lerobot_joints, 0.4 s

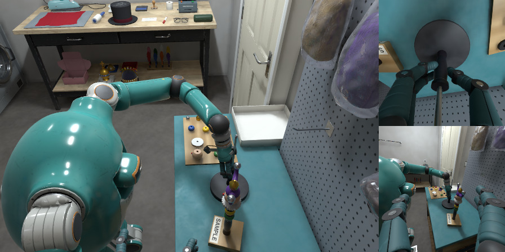R joints 15 45 61 127 -43 89 -120, 266 -306 411, 32 95 -7, 94 -31 13, 126, tips 0 -75 146, 12 74 147, -12 74 147. L joints 79 52 -61 105 -111 80 135, 516 114 100, 24 -12 -96, 40 92 -1, 15, tips 0 16 145, 12 -15 146, -12 -16 146. Torso joints 456. Base. Camera 323 -564 934, 4 76 -65, 100 -6 -1
{"right_j1.pos": 15.3, "right_j2.pos": 45.4, "right_j3.pos": 61.4, "right_j4.pos": 126.8, "right_j5.pos": -42.7, "right_j6.pos": 89.3, "right_j7.pos": -120.1, "right_grip.pos": 100, "right_thumb_x.pos": 0.0, "right_thumb_y.pos": -74.9, "right_thumb_z.pos": 145.6, "right_index_x.pos": 11.5, "right_index_y.pos": 73.6, "right_index_z.pos": 146.7, "right_middle_x.pos": -11.5, "right_middle_y.pos": 73.6, "right_middle_z.pos": 146.7, "left_j1.pos": 78.9, "left_j2.pos": 52.1, "left_j3.pos": -61.5, "left_j4.pos": 105.0, "left_j5.pos": -110.9, "left_j6.pos": 80.4, "left_j7.pos": 134.8, "left_grip.pos": 12, "left_thumb_x.pos": 0.0, "left_thumb_y.pos": 16.5, "left_thumb_z.pos": 144.8, "left_index_x.pos": 11.5, "left_index_y.pos": -15.4, "left_index_z.pos": 145.8, "left_middle_x.pos": -11.5, "left_middle_y.pos": -16.4, "left_middle_z.pos": 146.5, "t1.pos": 456.2, "forward.pos": 0.0, "left.pos": 0.0, "turn_left.pos": 0.0}

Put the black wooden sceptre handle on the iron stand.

{"right_j1.pos": 15.4, "right_j2.pos": 45.5, "right_j3.pos": 61.5, "right_j4.pos": 126.7, "right_j5.pos": -42.7, "right_j6.pos": 89.3, "right_j7.pos": -120.1, "right_grip.pos": 100, "right_thumb_x.pos": 0.0, "right_thumb_y.pos": -74.9, "right_thumb_z.pos": 145.6, "right_index_x.pos": 11.5, "right_index_y.pos": 73.6, "right_index_z.pos": 146.8, "right_middle_x.pos": -11.5, "right_middle_y.pos": 73.6, "right_middle_z.pos": 146.7, "left_j1.pos": 80.4, "left_j2.pos": 53.8, "left_j3.pos": -62.5, "left_j4.pos": 96.9, "left_j5.pos": -96.3, "left_j6.pos": 74.9, "left_j7.pos": 83.1, "left_grip.pos": 1, "left_thumb_x.pos": 0.0, "left_thumb_y.pos": 4.0, "left_thumb_z.pos": 139.8, "left_index_x.pos": 11.5, "left_index_y.pos": -7.4, "left_index_z.pos": 142.8, "left_middle_x.pos": -11.5, "left_middle_y.pos": -2.9, "left_middle_z.pos": 141.0, "t1.pos": 455.7, "forward.pos": -0.1, "left.pos": 0.0, "turn_left.pos": 0.0}
